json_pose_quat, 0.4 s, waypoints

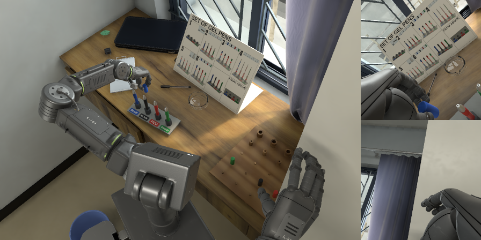R 234 -120 1640, 53 74 -42, 65 -3 76, 81, tips 13 -10 103, 18 89 104, 3 90 105, -11 90 102, -24 88 86. L 257 642 1101, 1 0 -100, -94 -34 -1, 13, tips 13 -25 105, 20 -50 105, 5 -51 105, -8 -34 53, -18 -33 48. Base. Camera 5 -276 2165, 22 53 -82, 87 -49 -8
{"right": {"position": [0.234, -0.120, 1.640], "rotation": [0.014, 0.473, 0.698, 0.538], "gripper": 0.081, "thumb": [0.013, -0.010, 0.103], "index": [0.018, 0.089, 0.104], "middle": [0.003, 0.090, 0.105], "ring": [-0.011, 0.090, 0.102], "little": [-0.024, 0.088, 0.086]}, "left": {"position": [0.257, 0.642, 1.101], "rotation": [0.001, -0.817, 0.576, -0.005], "gripper": 0.013, "thumb": [0.013, -0.025, 0.105], "index": [0.020, -0.050, 0.105], "middle": [0.005, -0.051, 0.105], "ring": [-0.008, -0.034, 0.053], "little": [-0.018, -0.033, 0.048]}, "base": [0.000, 0.000, 0.000]}

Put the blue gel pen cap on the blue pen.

{"right": {"rotation": [0.013, 0.474, 0.697, 0.538]}, "left": {"position": [0.226, 0.717, 1.089], "rotation": [0.002, -0.845, 0.535, 0.000], "gripper": 0.009, "thumb": [0.012, -0.027, 0.103], "index": [0.020, -0.048, 0.105], "middle": [0.005, -0.050, 0.105]}}
